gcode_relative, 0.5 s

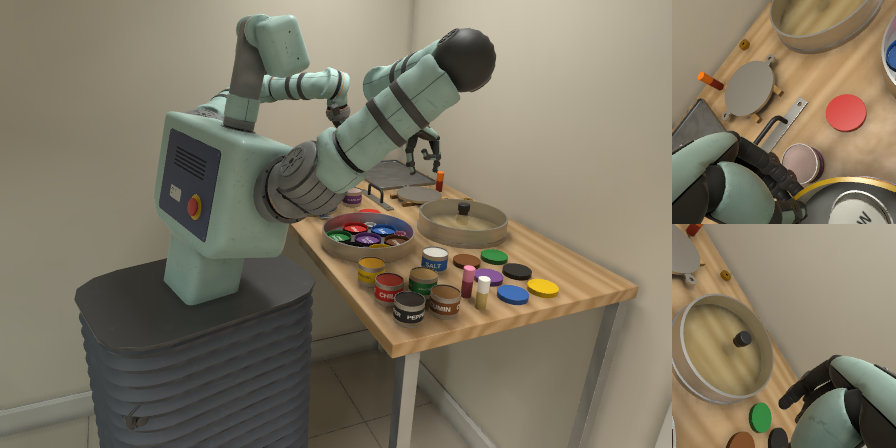R 442 -180 195, -6 -20 -98, 96 -26 0, 28, tips 12 11 105, 12 67 105, 6 36 62. L 464 152 131, -39 16 -91, -86 28 42, 0, tips 13 -33 104, 20 -44 105, 6 -46 105. Base. Camera -381 -898 503, 58 72 -38, 79 -62 3

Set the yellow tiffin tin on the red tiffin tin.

T1 G91 G1 X0.0 Y0.0 Z0.0 A0.0 B0.0 C0.0 S28.9
T2 G91 G1 X0.1 Y0.1 Z-1.5 A-0.1 B-0.2 C0.0 S5.2
T2 M100 (thumb) -1.0 20.4 7.5
T2 M100 (index) 1.6 -9.0 3.0
T2 M100 (middle) 1.0 -11.6 4.3
